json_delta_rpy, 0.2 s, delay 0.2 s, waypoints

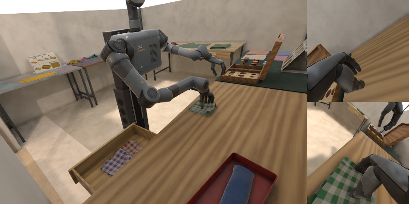R 411 206 821, 0 -1 -100, 6 100 -1, 60, tips 17 9 124, 27 85 125, 6 85 124, -16 85 121. L 411 472 963, 21 3 -98, -96 -19 -21, 28, tips 17 -25 124, 26 -69 125, 6 -69 125, -15 -69 121. Base. Camera 749 -716 1379, -58 66 -47, 78 61 -11

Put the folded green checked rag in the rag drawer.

{"right": {"position": {"x": 0.1, "y": 0.2, "z": -4.1}, "grip": 0.57, "thumb": {"thumb_x": 0.0, "thumb_y": 4.3, "thumb_z": 0.0}, "index": {"index_x": -0.5, "index_y": -4.0, "index_z": 0.0}, "middle": {"middle_x": 0.0, "middle_y": -4.1, "middle_z": -0.1}, "ring": {"ring_x": 0.5, "ring_y": -4.0, "ring_z": 0.0}}, "left": {"position": {"x": 0.0, "y": -0.6, "z": 0.1}, "thumb": {"thumb_x": -0.1, "thumb_y": -0.1, "thumb_z": 0.0}, "index": {"index_x": -0.2, "index_y": 0.0, "index_z": 0.0}, "middle": {"middle_x": 0.0, "middle_y": 0.1, "middle_z": 0.3}, "ring": {"ring_x": -0.4, "ring_y": -0.3, "ring_z": 0.2}}}
